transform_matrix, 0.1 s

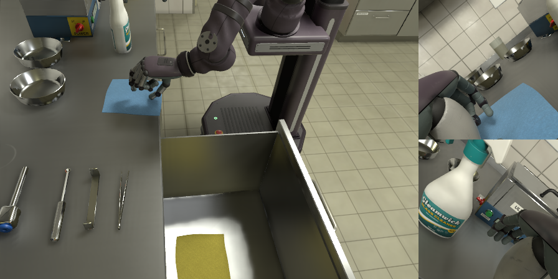R 555 105 1001, 0 0 -100, 100 0 0, 114, tips 15 -24 137, 21 109 141, 4 109 141, -13 110 136, -28 111 118. L 565 509 907, 47 -7 -88, -87 15 -47, 20, tips 15 -17 139, 15 -69 140, 7 -35 80, -9 -32 70, -22 -31 63. Camera 512 1206 1444, -14 -67 -73, -99 14 7
right matrix: 0.000 1.000 -0.001 0.555 1.000 0.000 -0.002 0.105 -0.002 -0.001 -1.000 1.001; gripper: 0.114; thumb: 0.015 -0.024 0.137; index: 0.021 0.109 0.141; middle: 0.004 0.109 0.141; ring: -0.013 0.110 0.136; little: -0.028 0.111 0.118
left matrix: -0.165 -0.868 0.468 0.565 -0.986 0.148 -0.073 0.509 -0.006 -0.474 -0.881 0.907; gripper: 0.020; thumb: 0.015 -0.017 0.139; index: 0.015 -0.069 0.140; middle: 0.007 -0.035 0.080; ring: -0.009 -0.032 0.070; little: -0.022 -0.031 0.063

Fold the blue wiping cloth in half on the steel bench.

right matrix: -0.001 1.000 0.001 0.555 1.000 0.001 0.000 0.105 0.000 0.001 -1.000 1.001
left matrix: -0.165 -0.848 0.504 0.554 -0.986 0.143 -0.082 0.512 -0.003 -0.511 -0.860 0.913; gripper: 0.025; thumb: 0.015 -0.012 0.140; index: 0.015 -0.068 0.141; middle: 0.007 -0.035 0.081; ring: -0.008 -0.032 0.070
